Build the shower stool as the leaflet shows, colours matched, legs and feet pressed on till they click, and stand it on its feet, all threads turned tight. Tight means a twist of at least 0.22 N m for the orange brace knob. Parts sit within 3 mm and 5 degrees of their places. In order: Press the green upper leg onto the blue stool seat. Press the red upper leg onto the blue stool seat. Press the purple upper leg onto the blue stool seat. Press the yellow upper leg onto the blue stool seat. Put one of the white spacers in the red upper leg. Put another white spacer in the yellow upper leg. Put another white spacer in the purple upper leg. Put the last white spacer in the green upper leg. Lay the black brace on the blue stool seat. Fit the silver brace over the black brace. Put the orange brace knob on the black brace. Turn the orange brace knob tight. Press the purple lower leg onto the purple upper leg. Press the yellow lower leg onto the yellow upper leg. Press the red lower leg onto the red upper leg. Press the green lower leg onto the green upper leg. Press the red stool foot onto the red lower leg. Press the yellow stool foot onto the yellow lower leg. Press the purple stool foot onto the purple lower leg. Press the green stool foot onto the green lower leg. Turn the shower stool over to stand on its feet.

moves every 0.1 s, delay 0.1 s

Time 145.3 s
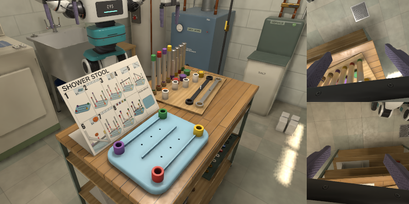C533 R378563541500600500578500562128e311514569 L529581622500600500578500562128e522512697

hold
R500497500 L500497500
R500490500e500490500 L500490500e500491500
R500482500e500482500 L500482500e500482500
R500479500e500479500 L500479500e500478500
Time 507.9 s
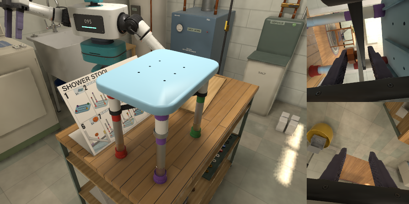C533 R338564486485591461593500464054e299534560 L505601401446500416499400500054e528615531

L501503502
L505503508
L510502517500500501500
L517501528
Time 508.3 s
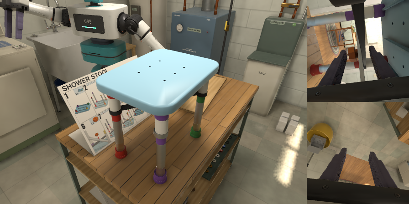C533 R338564486485591461593500464054e299534560 L506601404446500416500400500054e528615532

L523500535e503502529
L525500540e503501532
L526500542e501502532
L528500543e499502530
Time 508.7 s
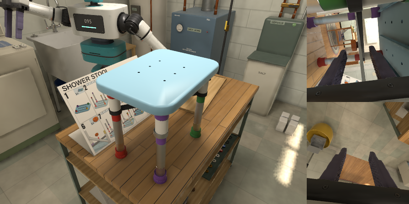C533 R338564486485591461593500464054e299534560 L516602420446500416500400500054e529617544

L528499543e498500528
L527500543e498499527
L527500543e498498525
L527500543e495501520
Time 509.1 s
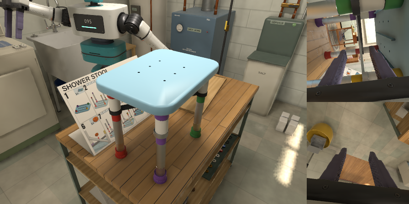C533 R338564486485591461593500464054e299534560 L529602438446500416500400500054e528617558

L526500542e492504513
L524501538500501500500
L520501531
L514500521
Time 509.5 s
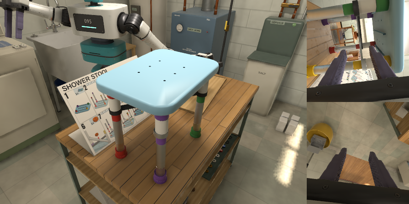C533 R338564486485591461593500464054e299534560 L540602456446500416500400500054e526617565

L508500512
hold
hold
hold
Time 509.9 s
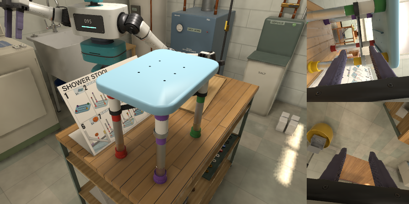C533 R338564486485591461593500464054e299534560 L543602460446500416500400500054e526617567

hold
hold
hold
hold
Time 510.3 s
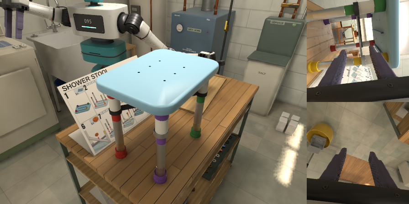C533 R338564486485591461593500464054e299534560 L543602460445500416500400500054e526617567

hold
hold
hold
hold
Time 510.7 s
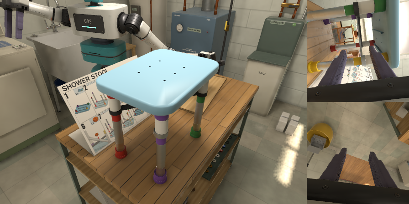C533 R338564486485591461593500464054e299534560 L543602460445500416500400500054e526617567

done
